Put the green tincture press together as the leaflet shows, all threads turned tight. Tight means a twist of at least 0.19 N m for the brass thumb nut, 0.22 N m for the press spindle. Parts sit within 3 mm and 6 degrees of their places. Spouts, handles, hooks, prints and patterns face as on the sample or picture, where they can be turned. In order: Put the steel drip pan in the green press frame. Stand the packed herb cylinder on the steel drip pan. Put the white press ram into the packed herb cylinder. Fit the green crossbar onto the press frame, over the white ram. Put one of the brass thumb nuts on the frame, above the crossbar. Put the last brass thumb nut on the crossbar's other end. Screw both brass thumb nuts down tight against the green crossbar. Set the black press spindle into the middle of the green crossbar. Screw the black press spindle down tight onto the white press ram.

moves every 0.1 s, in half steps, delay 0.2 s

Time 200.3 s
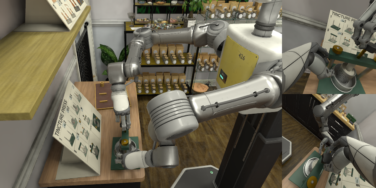C534 R486658430501600502499502400037t514524634i526578636m507577635r489547560e511603539 L488687410469564571592500540029t515473634i526427635m507428635r489456572e522580349

R498500502500608502500t500521495 Lt501497500i500504500m500505500
R498500502500608502500t500521495 Lt501497500i500504500m500505500
R498500502502608502500t500521495e500560426 Lt501496500i500504500m500505500
R499500504502606502500t501521494e492542410 Li500505500m500505500
R499500504504606501500t501522494 Lt501496500i500505500m500500499
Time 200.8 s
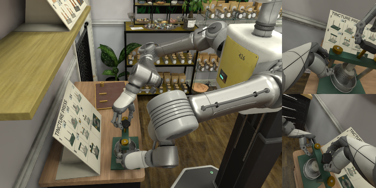C534 R486659430502600499415501447037t514524634i527577636m507577635r489547560e516624530 L488687410469564570592500540018t515469634i526433635m507435636r489456572e522580349

R501498504504586501500t501522494 Li500505500
R501498504502544502500t501522495m499493498 Lt501497500i500505500m500499499
R501498504502512502500t501523495 Lt500497501i499500500
Rt501523495 Lt501496500
Rt501523494 Lt500496499i499505498m500502499r500500499
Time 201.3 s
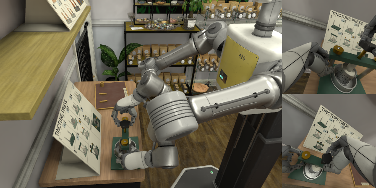C534 R486659430500600499401500515037t514523634i526576635m507576635r489547560e516632513 L488687410469564571592500540011t516465634i526438636m507436635r489456572e522580349

Rt501523494 Lt501490496i499509497m500505498r500500497
R502498502500500500500t501523494 Lt501487495i499511496m500507497
Rt501522495 Lt501487496i498509497r500500497
Rt501523494 Lt501487496i498509497r500500497
Rt501523494 Lt501487496m499506498r500500497
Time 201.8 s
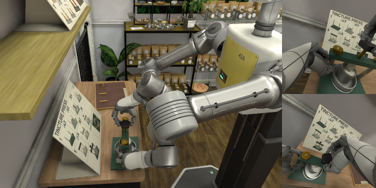C534 R486659430500600499401500515037t514523634i526577635m506576635r489547560e516632512 L488687410469564570592500540008t516463634i526439635m507437634r489456569e522580349

R502498502500500500500t501522494 Lt501487496r500500497
Rt501522494 Lt501487496r500499497
Rt501522494 Lt500487496r500499497
Rt501522494 Lt500487496r500499497
Rt501522494 Lt500487496r500499497
R500498502t500511498i499495499m500496499 Lt500487496
R499498504502498500500t500499500i500499500m500499500 Lt500487496r500499498
Ri500501500m500501500 Lt500487496r500499499
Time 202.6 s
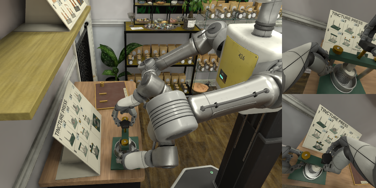C534 R486659430500600499401500515037t514523634i526577636m506576635r489547560e516632512 L488687410469564570592500540008t516463634i526439635m506438635r489455561e522580349

Lt500487496
R501500504500498500500t500501500i500502500m500502500 Lt500487496
Rt500501500m500502500 Lt500487496
R502498502500476500500t500497500i500506500m500506500 Lt500487496
R502498500500432500500t499493500i499508500m500508500r500498505 Lt500485495i498510497m500506497
